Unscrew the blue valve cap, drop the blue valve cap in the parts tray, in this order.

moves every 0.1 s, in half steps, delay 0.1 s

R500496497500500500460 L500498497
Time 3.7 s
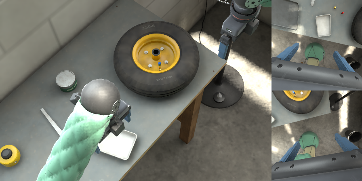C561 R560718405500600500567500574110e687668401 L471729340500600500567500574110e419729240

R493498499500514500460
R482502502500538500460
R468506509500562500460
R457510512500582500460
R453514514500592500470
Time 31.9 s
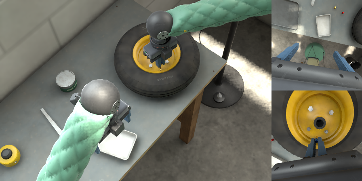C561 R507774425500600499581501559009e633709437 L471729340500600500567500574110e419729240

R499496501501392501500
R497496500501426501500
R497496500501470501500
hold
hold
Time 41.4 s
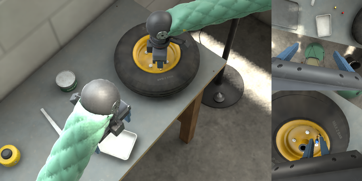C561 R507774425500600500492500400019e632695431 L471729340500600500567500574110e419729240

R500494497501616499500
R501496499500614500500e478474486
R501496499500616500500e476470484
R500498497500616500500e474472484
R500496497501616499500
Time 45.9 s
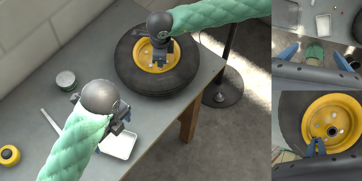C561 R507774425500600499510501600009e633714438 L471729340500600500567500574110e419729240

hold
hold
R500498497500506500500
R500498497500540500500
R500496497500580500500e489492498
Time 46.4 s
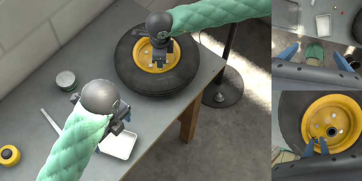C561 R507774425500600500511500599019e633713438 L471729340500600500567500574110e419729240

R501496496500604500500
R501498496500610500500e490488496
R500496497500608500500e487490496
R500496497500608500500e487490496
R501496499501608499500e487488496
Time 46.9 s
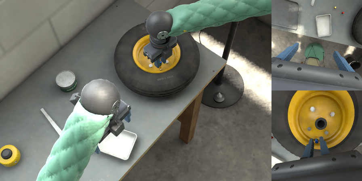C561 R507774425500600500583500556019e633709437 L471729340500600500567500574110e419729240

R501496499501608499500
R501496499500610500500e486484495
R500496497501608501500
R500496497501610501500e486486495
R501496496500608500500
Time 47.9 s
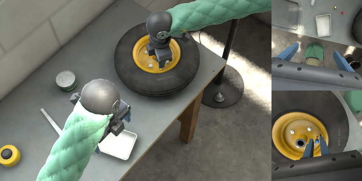C561 R507774425500600500520500402019e632697433 L471729340500600500567500574110e419729240

R503496497501610499500e482478490
R500496497500610500500
R500496497500604500500e480480490
R500496497500568500500
R501498499500528500500
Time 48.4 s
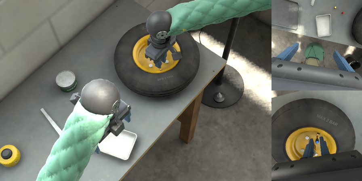C561 R507774425500600500429500429019e631690429 L471729340500600500567500574110e419729240

R501498499
hold
R500496497501498499481
hold
hold
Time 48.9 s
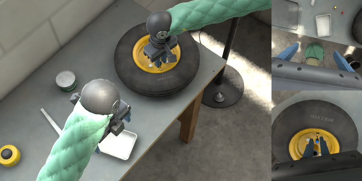C561 R507774425500600500421500438019e631689429 L471729340500600500567500574110e419729240

hold
hold
hold
R501496499501496501500
R501496499501460501500
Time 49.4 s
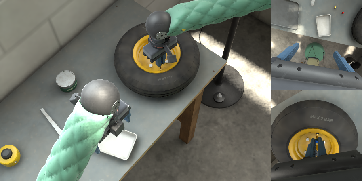C561 R507774425500600500422500438009e630689429 L471729340500600500567500574110e419729240

R501496499500418500500e491532516
R501496499500394500500
R501496499500390500500e492538517
R501496499500388500500
R501496499500390500500e490534515
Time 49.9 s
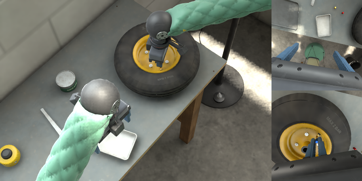C561 R507774425500600500478500402009e632695431 L471729340500600500567500574110e419729240

R501496499500388500500
R501496499500390500500e491532513
R501496499500390500500
R503496500500388500500e489532512
R501496499500390500500
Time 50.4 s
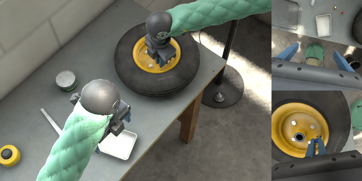C561 R507774425500600500570500429009e632701434 L471729340500600500567500574110e419729240

R501494499500392500500e489528509
R501494499501390501500e486506501
R500494500500394500500
R500494500500394500500
R500494500500392500500
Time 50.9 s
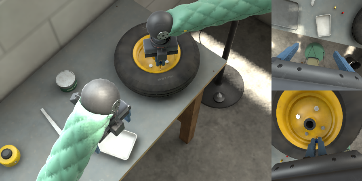C561 R507774425500600500598500520009e633704435 L471729340500600500567500574110e419729240

R500494500501392501500e487498499
R500494500501392501500
R500494500501394501500
R500494500500392500500
R500494500500422500500
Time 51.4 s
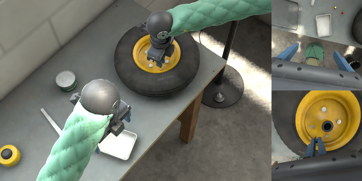C561 R507774425500600500539500592009e633705435 L471729340500600500567500574110e419729240

R500494500501466501500
R500494500501492501500
hold
hold
R500494500503502500510
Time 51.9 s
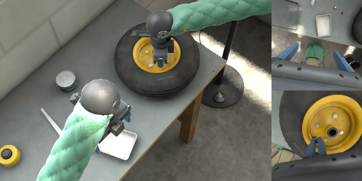C561 R507774425500600499504501600009e633706436 L471729340500600500567500574110e419729240

hold
hold
hold
R500496497500502500500
R500496494500532500500e487504502
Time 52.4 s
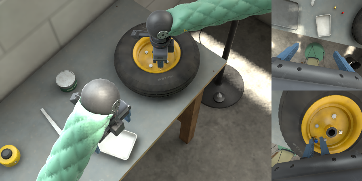C561 R507773426500600500505500600019e633705436 L471729340500600500567500574110e419729240

R500496494500574500500
R500496497500602500500e486486495
R500496497500610500500
R500498497500610500500e484484494
R500496497500610500500
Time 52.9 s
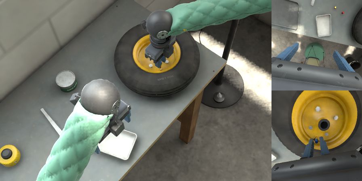C561 R507773425500600500571500570019e633702434 L471729340500600500567500574110e419729240

R501498499501610499500e484484494
R500496497501610499500
R500498497500610500500e483482492
R500496497501608501500
R501496499500578500500
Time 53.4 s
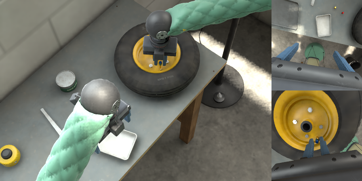C561 R507773425500600500598500479019e632695432 L471729340500600500567500574110e419729240

R500496497500536500500
hold
hold
R501496499500500500481
hold
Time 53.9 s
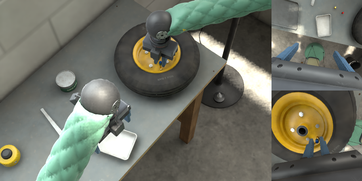C561 R507774425500600500589500455019e631692430 L471729340500600500567500574110e419729240

hold
hold
hold
hold
R500498497500498500500e485512505
R500498497501468501500e486522509
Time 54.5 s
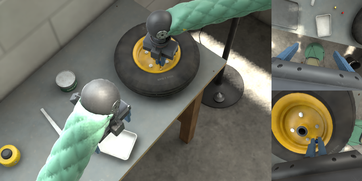C561 R507773425500600500589500454009e631692430 L471729340500600500567500574110e419729240

R500498497501426501500
R500496497500396500500e488532513
R500496497500390500500
R500496497500388500500e488534513
R501496496500388500500
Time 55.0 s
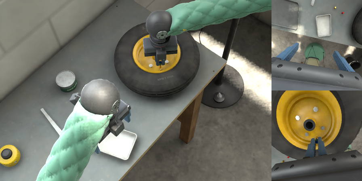C561 R507773425500600500599500517009e632697433 L471729340500600500567500574110e419729240

R501496496500388500500e488532513
R501496496500390500500
R501496496500390500500e488530511
R503496497500392500500
R503494497500422500500
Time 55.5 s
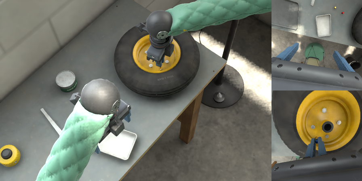C561 R507773425500600500537500593009e633704435 L471729340500600500567500574110e419729240

R501492499
R501492499501492499500e483492498
hold
hold
hold
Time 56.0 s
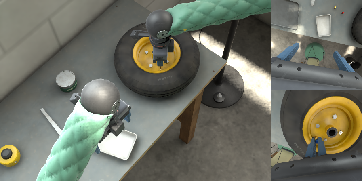C561 R507772425500600500503500600009e633704435 L471729340500600500567500574110e419728240

hold
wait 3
R498496496
hold
hold
hold
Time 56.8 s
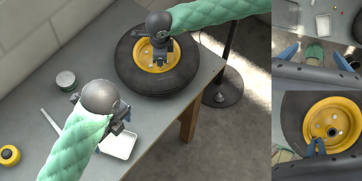C561 R507773425500600500504500600009e632704435 L471729340500600500567500574110e419729240

R500488497e487492496 L482498476e496484462
R500476497e487478491 L462498453e497460417
R496460486e484464485 L439494427e500444380
R493452475500502500500e478466486 L432496417e507446372
R482458460497520503500 L433496422e512454382
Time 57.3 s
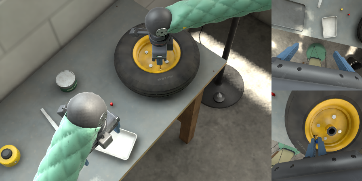C561 R506768424500600500504500600009e632699433 L462729330500600500567500574110e419721224

R471468442493542507500 L442498432e516460401
R462480426489566512500 L458498451e516468428
R458490415485586514500 L470496465e514474451
R458498409480594514500 L485496481e506490478
R455500406477598514500 Le500498497
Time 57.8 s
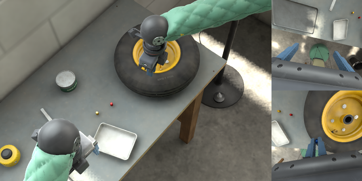C561 R497762406490599494554510583009e628691430 L450729316500600500567500574110e423710199

R457506410474594511500
R457510410471594509500e460482488 L503498500
R460512413466590508500e458494492
R461514417465586506500e460494491
R461516420463586505500e455484484
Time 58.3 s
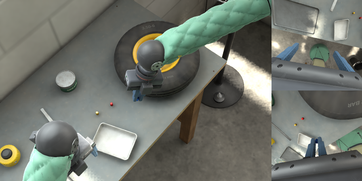C561 R486764385475596486594527520009e620684425 L449729316500600500567500574110e423709198

R460520416460586502500
R461526420458582502500e445476478
R466530427457578500500e449510497
R471532436460570499500e456548520
R476540446462560498500e456570531
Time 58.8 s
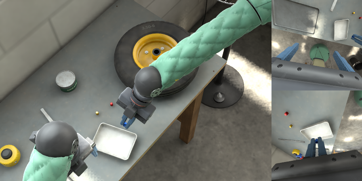C561 R475772363459588478575519436009e609678420 L449729315500600500567500574110e423709198

R481540459466550499500e462570530
R490538472474538499500e470558524 L503496500
R498526485484522499500e481540515
R501512493492510500500e489526509
R501502499e492516506
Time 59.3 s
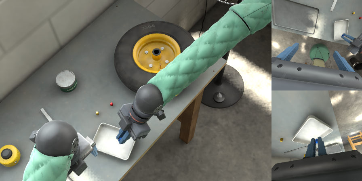C561 R471781355451583473548500412009e602690425 L449730316500600500567500574110e423709198

Re490514505
hold
hold
hold
R504498501 L506496500
R507498504 L507494501
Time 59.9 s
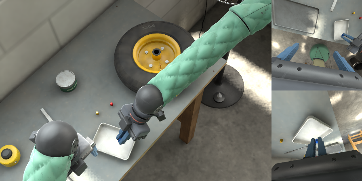C561 R471781355451583473548499412009e602691426 L449729316500600500567500574110e423709198

hold
hold
hold
R500514500
R497528500e479530508
